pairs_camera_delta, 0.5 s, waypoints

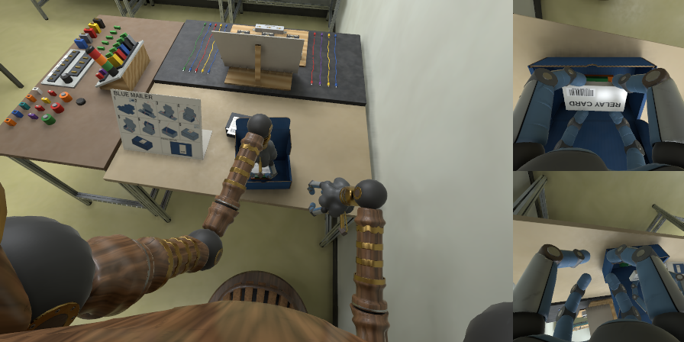R 238 105 912, -23 15 96, -70 -71 -5, 48, tips 0 -33 178, 33 0 179, 0 34 179, -34 0 179. L 15 -15 1037, 1 47 88, -70 64 -33, 71, tips 0 46 178, 45 3 177, -3 -45 177, -47 -4 178. Base. Camera 1018, 0 -50 -87

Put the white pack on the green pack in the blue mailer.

R: grip=-1 thumb thumb_x=+0 thumb_y=+0 thumb_z=+0 index index_x=+0 index_y=+0 index_z=+0 middle middle_x=+1 middle_y=+1 middle_z=+0 ring ring_x=+0 ring_y=+1 ring_z=+0 | L: position x=+13 y=+3 z=+70 rotation rx=-2.1 ry=-1.0 rz=+0.5 grip=-15 thumb thumb_x=-1 thumb_y=-9 thumb_z=-3 index index_x=-11 index_y=-12 index_z=-4 middle middle_x=+13 middle_y=+12 middle_z=-4 ring ring_x=+16 ring_y=+13 ring_z=-6 | base forward=+0 left=+0 turn_left=+0.0
